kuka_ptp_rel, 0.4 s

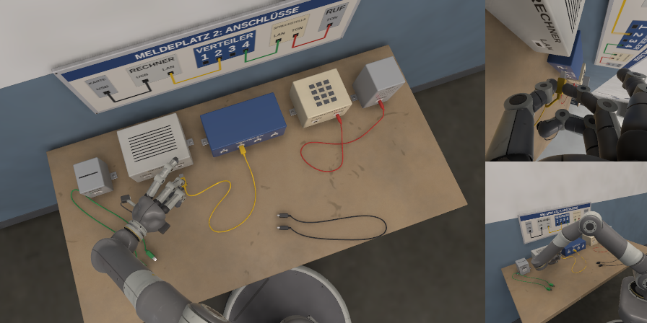R joints -9 42 3 94 -103 98 104, 661 -154 943, 7 -94 -33, 6 -32 94, 6, tips 0 -26 181, 30 92 175, 0 3 171, -30 -25 119. Torso joints 644. Base. Camera 393 -121 2025, 15 -19 -97, -75 -66 1

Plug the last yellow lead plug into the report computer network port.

PTP_REL {A1 0.82, A2 7.12, A3 -0.48, A4 -3.94, A5 -0.35, A6 -2.43, A7 3.85}
GRIP(0.0)
